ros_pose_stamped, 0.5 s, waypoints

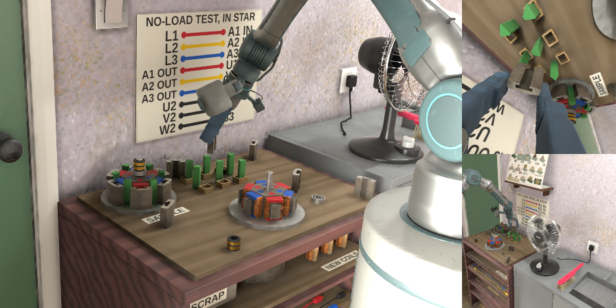R 688 -164 140, 39 20 -90, -47 88 -1, 47. Camera -204 929 604, 56 -75 -34, -79 -61 6
pose: {position: {x: 0.6882, y: -0.1645, z: 0.1405}, orientation: {x: -0.239, y: 0.945, z: 0.050, w: 0.220}}
gripper: {position: 0.0471}

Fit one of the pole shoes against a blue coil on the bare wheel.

pose: {position: {x: 0.5393, y: -0.0932, z: 0.1315}, orientation: {x: -0.518, y: 0.825, z: 0.115, w: 0.194}}
gripper: {position: 0.0372}
